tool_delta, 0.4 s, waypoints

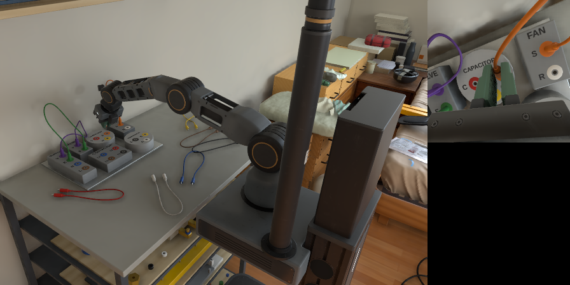R -408 676 1290, -37 85 39, 72 0 69, 10. Base. Camera 772, 2 50 86, 100 -4 0

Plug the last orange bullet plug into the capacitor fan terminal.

R493501509500500500490 B500500500
